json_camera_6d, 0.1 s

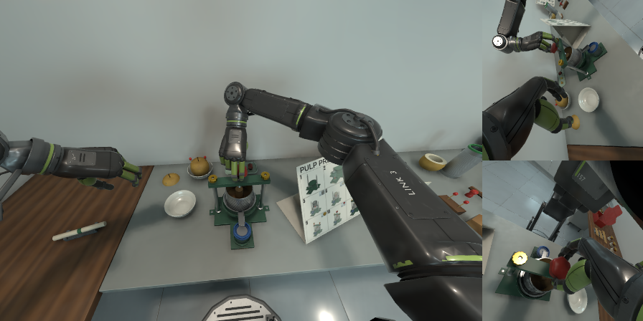R -5 32 516, 0 73 68, -12 68 -73, 45, tips 15 16 124, 24 76 125, 6 76 125, -10 40 64, -22 39 58. L -313 60 422, -12 47 87, -94 22 -25, 42, tips 16 -18 124, 24 -75 125, 7 -75 125, -10 -40 66, -22 -39 60. Base. Camera 624, 0 -73 -68
{"right": {"position": [-0.005, 0.032, 0.516], "rotation": [0.993, 0.077, -0.088, -0.117, 0.676, -0.728], "gripper": 0.045, "thumb": [0.015, 0.016, 0.124], "index": [0.024, 0.076, 0.125], "middle": [0.006, 0.076, 0.125], "ring": [-0.010, 0.040, 0.064], "little": [-0.022, 0.039, 0.058]}, "left": {"position": [-0.313, 0.060, 0.422], "rotation": [0.313, 0.852, -0.419, -0.942, 0.224, -0.249], "gripper": 0.042, "thumb": [0.016, -0.018, 0.124], "index": [0.024, -0.075, 0.125], "middle": [0.007, -0.075, 0.125], "ring": [-0.010, -0.040, 0.066], "little": [-0.022, -0.039, 0.060]}, "base": [0.000, 0.000, 0.000]}

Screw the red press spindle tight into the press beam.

{"right": {"position": [-0.005, 0.032, 0.516], "rotation": [0.974, 0.155, -0.167, -0.228, 0.661, -0.715], "gripper": 0.029, "thumb": [0.016, 0.033, 0.122], "index": [0.023, 0.066, 0.123], "middle": [0.006, 0.066, 0.123], "ring": [-0.010, 0.040, 0.061], "little": [-0.021, 0.039, 0.057]}, "left": {"position": [-0.313, 0.060, 0.422], "rotation": [0.313, 0.852, -0.419, -0.942, 0.224, -0.249], "gripper": 0.042, "thumb": [0.016, -0.017, 0.124], "index": [0.024, -0.075, 0.125], "middle": [0.006, -0.076, 0.125], "ring": [-0.010, -0.040, 0.065], "little": [-0.021, -0.039, 0.060]}, "base": [0.000, 0.000, 0.000]}
